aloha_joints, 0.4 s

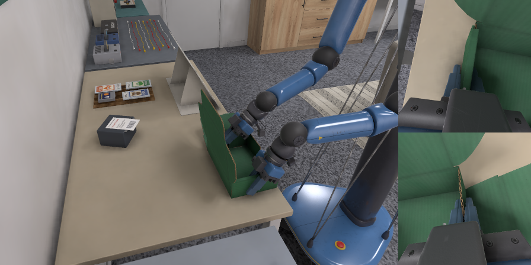R joints -20 10 70 -22 -35 30, 622 -69 837, 74 4 -67, 5 -100 -1, 7. L joints -7 11 74 -5 -53 11, 604 163 824, 53 0 -85, 3 -100 1, 17. Torso joints 763. Base. Camera 902 726 1492, -19 -79 -58, -97 24 -1
[-0.129, 0.186, 1.290, -0.089, -0.934, 0.198, 0.19, -0.345, 0.175, 1.214, -0.376, -0.609, 0.523, 0.07, 0.763, 0.000, 0.000, 0.000]

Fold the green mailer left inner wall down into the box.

[-0.127, 0.192, 1.270, -0.094, -0.904, 0.198, 0.44, -0.341, 0.194, 1.142, -0.406, -0.561, 0.556, 0.00, 0.761, 0.000, 0.000, 0.001]
